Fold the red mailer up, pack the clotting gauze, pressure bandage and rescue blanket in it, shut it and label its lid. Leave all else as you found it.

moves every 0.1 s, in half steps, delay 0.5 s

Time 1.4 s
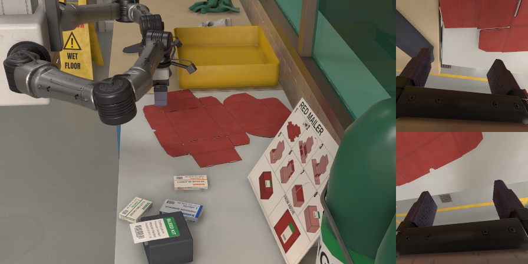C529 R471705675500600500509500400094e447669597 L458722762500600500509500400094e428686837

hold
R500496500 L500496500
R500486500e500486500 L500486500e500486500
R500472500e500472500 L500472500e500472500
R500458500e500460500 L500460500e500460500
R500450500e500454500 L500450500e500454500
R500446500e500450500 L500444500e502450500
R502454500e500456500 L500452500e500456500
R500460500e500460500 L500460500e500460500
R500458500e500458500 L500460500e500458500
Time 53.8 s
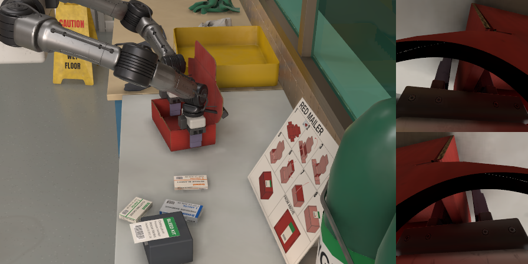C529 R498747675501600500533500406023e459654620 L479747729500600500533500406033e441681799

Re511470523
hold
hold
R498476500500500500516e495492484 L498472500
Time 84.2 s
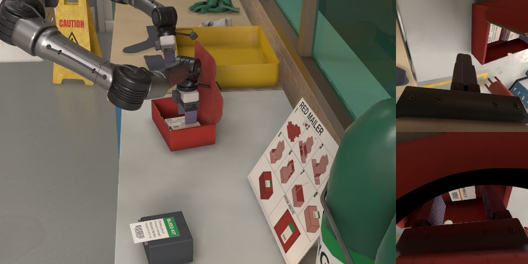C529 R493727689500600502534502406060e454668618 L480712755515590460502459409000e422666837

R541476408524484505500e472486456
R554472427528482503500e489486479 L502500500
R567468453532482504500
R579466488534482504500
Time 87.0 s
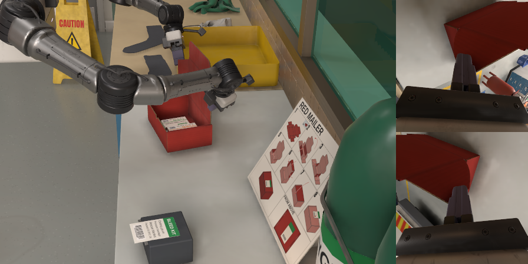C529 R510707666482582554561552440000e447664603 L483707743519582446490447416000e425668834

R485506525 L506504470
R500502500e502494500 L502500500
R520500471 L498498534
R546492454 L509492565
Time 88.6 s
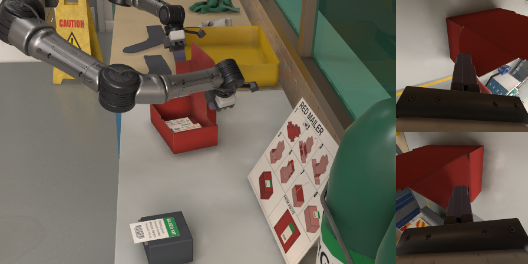C529 R515707665481582554534557425000e450663606 L486707747519582446520443421000e424668834

L510498493
R498502500
hold
hold
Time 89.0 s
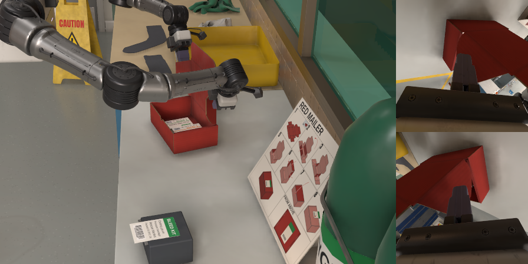C529 R518708669481582554515557419000e452663611 L490708746519582446539443427000e427669831

hold
hold
R500500500 L500500500
hold
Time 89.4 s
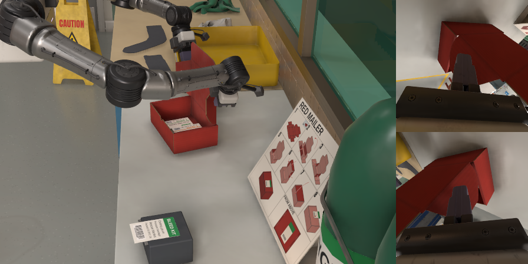C529 R518708671481582554514556419000e453663612 L492708745520582446540443428000e427670830

hold
R500498508502494500500 L496498470500494502500
R495498518502488500500 L491498443500488502500
R491498526500490500500e509494513 L495498438
R487498525 L502500456
R485500527 L506500468
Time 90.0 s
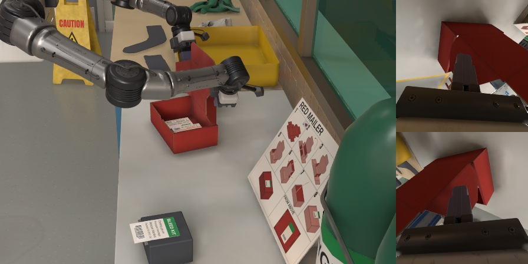C529 R518708671481582554514556419000e453663612 L492708745520582446540443428000e427670830

R483500525 L505500474
R487502519 L505500478
R487502513 L503502482
R482504505 L491504485e504498494
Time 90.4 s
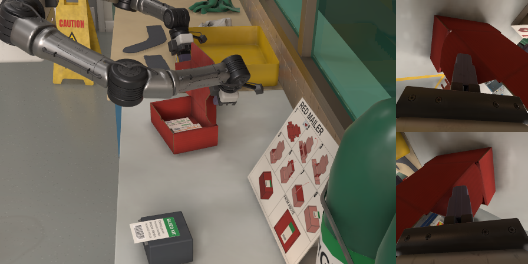C529 R517707674478582553519556420000e454663614 L491707736522582447544443431000e432671824

R472508499 L477508485
R462512494 L467512480
R456518492 L461516476
R454522492 L457522476
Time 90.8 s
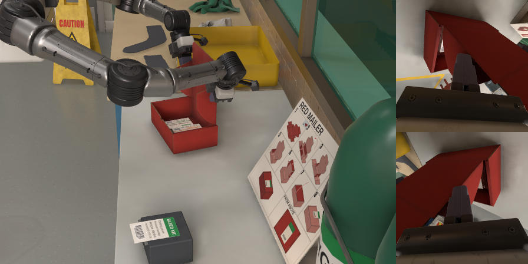C529 R514707678479582553519556420000e453663613 L492707731522582447544443430000e434672821

R452528490 L455528474
R450538489 L453536474
R448548489 L451546471
R452554490 L455554472
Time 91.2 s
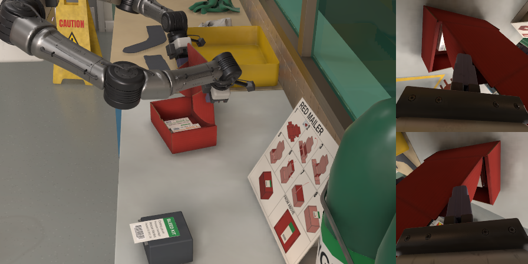C529 R510708676479582553519556419000e450664607 L488708729523582447544443431000e433672822

R456558494 L461558476
R466562496e483520489 L471562480e489532489
R472562497 L477560487e488528491
R486542493 L484540497
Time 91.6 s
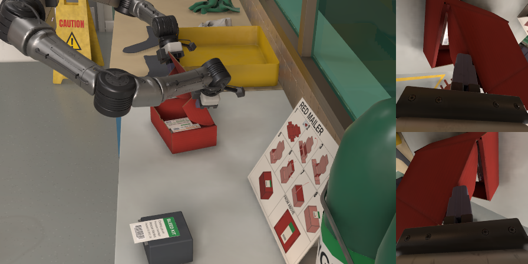C529 R501713673479582553519556420000e444667600 L479713726523582448544443431000e430677822

R499518486 L487516511
R514498469 L488496531
R522490457500498500540 L486484545502500500500
R528488463503490490540 L494460538514506503500
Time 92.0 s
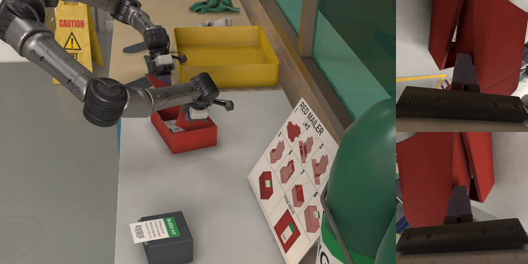C529 R494724670479582553519556420000e440671597 L472724722522582447544443431000e428683820

R529490479507480482540 L507432520524514503500
R536492492507472476540 L518412507532518506500e561422481
R544490496507470474540 L518406507536520506500
R550492503509470472540 L518406507536520506500
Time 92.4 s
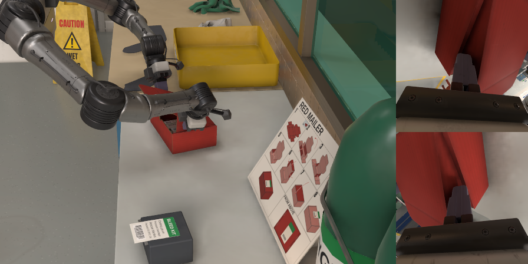C529 R495727666478582553519557420000e439671596 L469727726522582447544443431000e424683825

R552490505509470472540 L516408505536522506540
R554492509507470472536 L514414497534522502540
R555490513507470472500 L513422491532524498540
R551494517507470472500 L509434480530526494540
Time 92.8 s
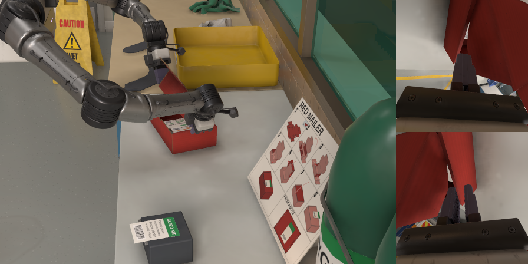C529 R501725662480582553537556426021e441671599 L470713730515590460539457418000e434669823

R547494520509470472500 L507442472528528491540
R545494524509470472500 L506450464525530489540
R542494530507470472500e528492547 L504456460523530487540e527446441
R536498534507470472500 L504462458523532485540
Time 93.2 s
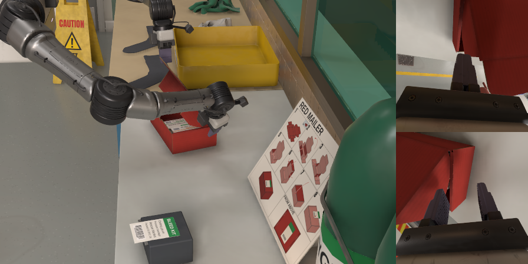C529 R512723663485582555562551441057e446671606 L474695730509598481526479406000e444654815

R532498536507470472500 L504466458521532485540
R528500538507470472500 L506470456521530485540
R524500543507470472500 L508474456523530483540
R518504545507470474500 L510478456523528481535
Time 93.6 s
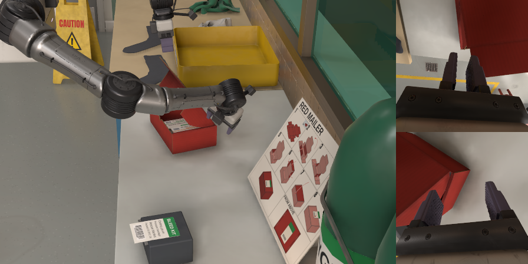C529 R522722668488581557582541460070e452671616 L475683724513599498505497400027e450643803

R512504545507470474500 L512484457523528481500
R508506546507470472500 L512488457523528481500
R504508546507470472500 L514490457523526481500
R498512546509470472500 L516494455523526479500
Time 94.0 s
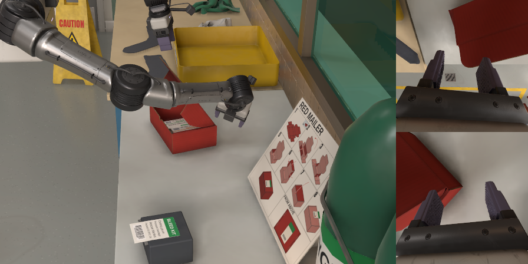C529 R528721675491580560595525481070e455671625 L476676716524597509484514402063e454634790

R494512548509470472500 L518496457523526479500
R490514548507470474500 L516498457521526479500
R487516549507470474500 L516498463519522481500
R484520545507472474500 L509500476513514489500e496482466
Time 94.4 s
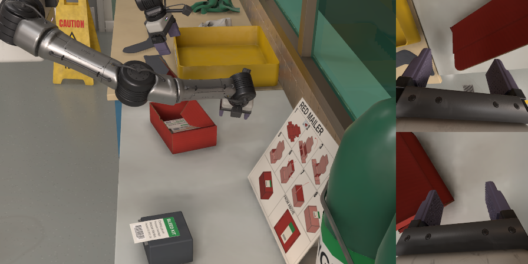C529 R530722685493578562600507503070e457673632 L479673707540590519468533411094e455628778

R480520541505474476500e496514506 L505500490e497488486
R487512525503484486500
R495504512 L500500502500500500500
L500500500
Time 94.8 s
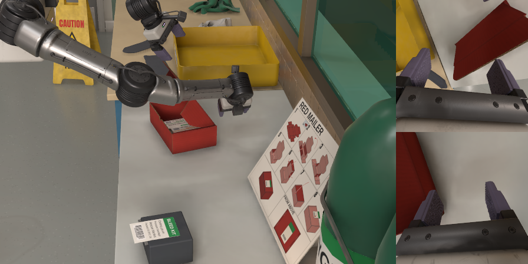C529 R529725694493576565596488524070e456676636 L482672698556580524459551424094e455625767

hold
hold
hold
hold
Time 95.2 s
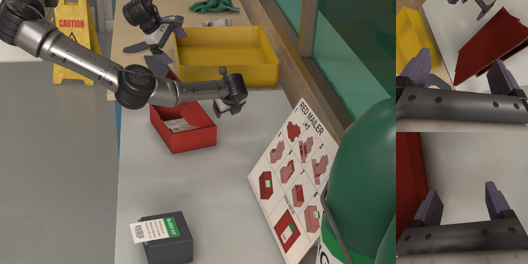C529 R526728701493574567589474538070e456678638 L483672696559577525458556428094e455623765

hold
L498502500
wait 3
R482512507 L502518500
R463522512500502498500 L502534500
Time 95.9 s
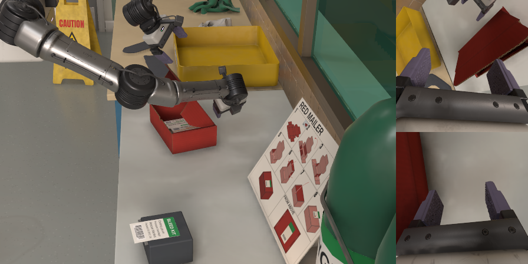C529 R526728701493574567589474537070e456678638 L483672696559577525458556428094e455623765

R461522512 L504538500500502500500
R474512507 L508524500
L508516502500500498500
L502514502502500496500
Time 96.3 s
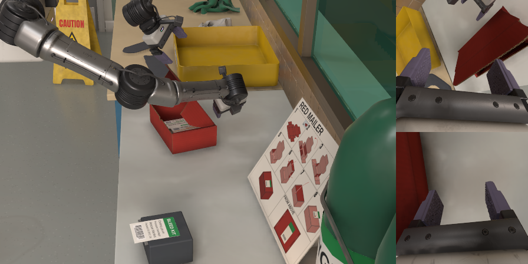C529 R525729702493574567589474537070e455678637 L483673696559577525458556428094e455624765

L484520495504500492500
L472528491505500488500
L467536488507498484500
L469538488507498484500
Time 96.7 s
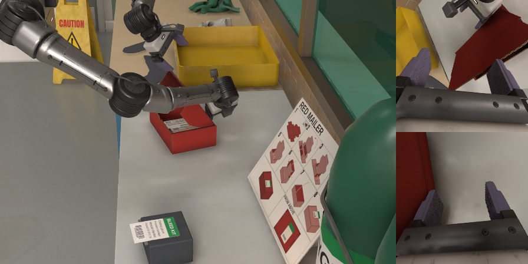C529 R519732704495574567589474536070e452682632 L484679696560576524458556429094e455627765

L478536493507498488500
L488532497504498492500
L494534500
R496502500500500502500 L494538500502498500500e499516488
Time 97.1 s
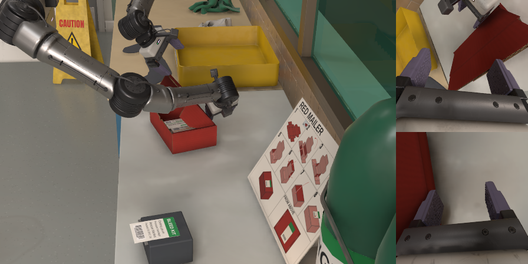C529 R519732704495574567589474537070e452682632 L479683694565572525461560430094e455629761

L498544502500498508500
R494502500 L504548504497498516500
L512554509495496520500
L517558511493496522500
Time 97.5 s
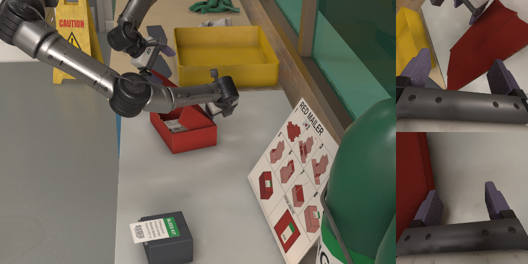C529 R520732704495574567589473537069e453682632 L474689691568569526464562431094e455633756

L523556513493496522500
L521552511493498522500
L518546509493498520500
L518540509493498518500
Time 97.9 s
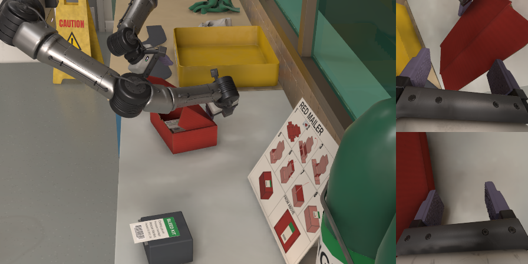C529 R520732704495574567589473537069e453682633 L472697690559578522455554429094e455638758

L518536509495498514500
L518534509497498510500
L518532509498498508500e497516510
L518530509498500508500e497514510
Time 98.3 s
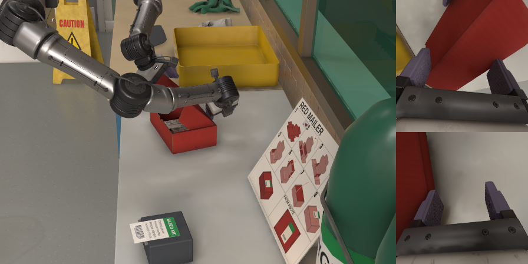C529 R520731704494574567589474537070e453682632 L476707692545588518448542425094e456646763

L518534509497500510500e498516506
L514538509498498508500
L510528507
L504514504500498502500
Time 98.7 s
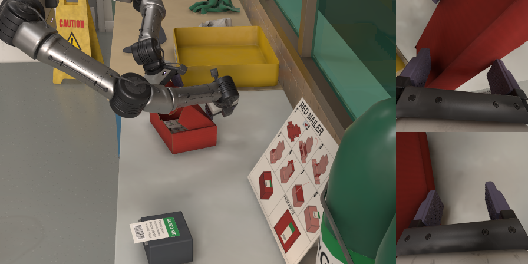C529 R519732704494574567589474537070e453682632 L479714693537592515445534424094e455651766

hold
L502500502
L502502502
L502514504
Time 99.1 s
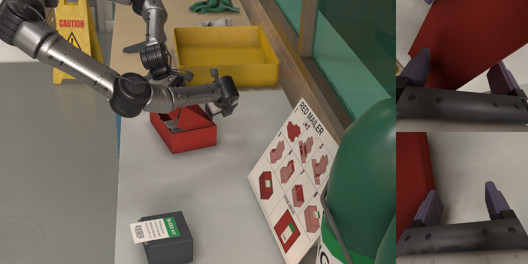C529 R519732704494574567589474537070e453682632 L481720694532594513444530423094e455654766

L502526504
L500530502
L498526502
L496522500
L494520500498500502500
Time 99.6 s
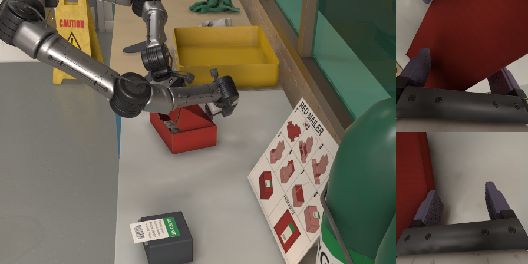C529 R519732704494574567589474537070e453682632 L481720695531594513443529423094e454655766

L490512497493500512500
L488508495489498521500
L484506495484498531500
L480508493482498535500
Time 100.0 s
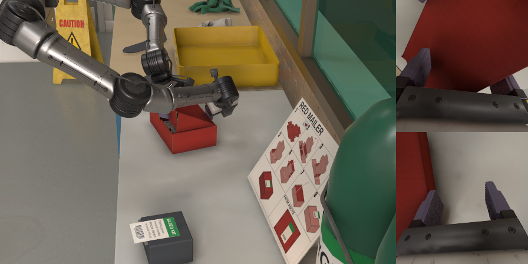C529 R519732704494574567589474537070e453682632 L481725695532594514444530423094e454658765

L480510493482498535500
L482516493484498531500e495518510
L486522493489498521500e494520504
L492524496e494518500
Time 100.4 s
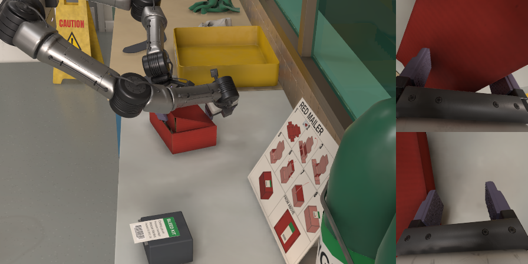C529 R519732704494574567589474537070e452682632 L479726694523597511441523423094e453660767

L494524498
L496520498498500502500
L496512498
hold
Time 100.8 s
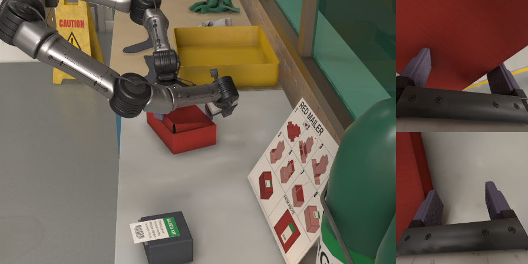C529 R519732704494574567589474537070e452682632 L476728693501600501438502421094e452664768

hold
hold
hold
Re502504494 Le502508502
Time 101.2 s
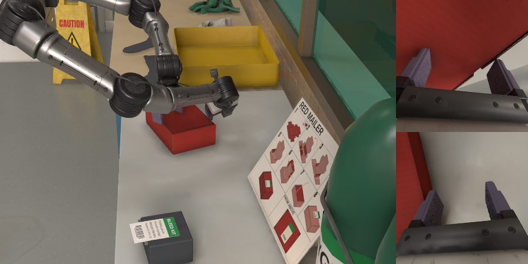C529 R519732704494574567589474537070e452682632 L476732693499600500439500421094e452666768

Re503510490 L496506498e502514504
R498498498e503516488 Le504518504
Re505518488 Le504518504
R500498500e505522486 Le506520504
Re505526486 Le506524506
Re505526486 Le506524506
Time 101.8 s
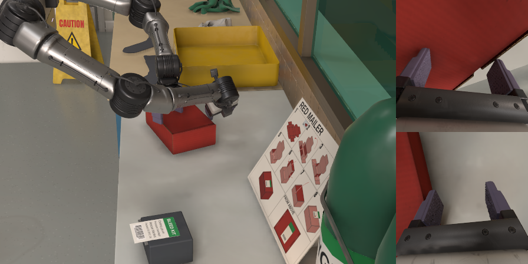C529 R519732704494574567589474537070e453683631 L476732693500600500439500421094e452666769

Re505524488 Le504524504
Re505524490 Le504524504
Re505522490 Le504522504
R498502500e504520492 Le502520502
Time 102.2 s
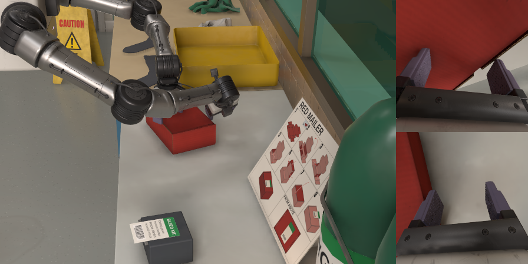C529 R519732704494574567589474537070e454687629 L476732693500600500439500421094e453670770

Re502516494 L498508498e502518502
Le500516502
hold
hold
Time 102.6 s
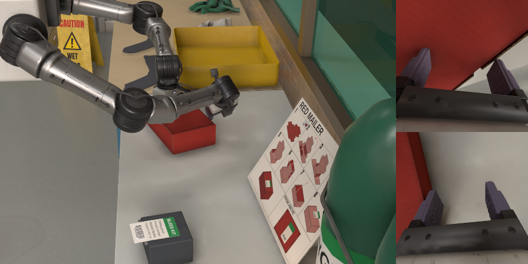C529 R519732704494574567589474537070e455692627 L476732693500600500439500421094e454674771

hold
hold
hold
Re496522508
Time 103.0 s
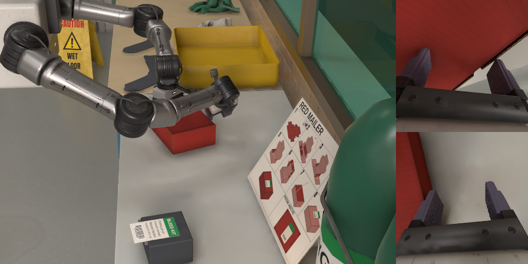C529 R519732704494574567589474537070e455695626 L476732693500600500439500421094e455676771

Re489538515
Re487544521
Re487540523
Re487542527
Re486540531
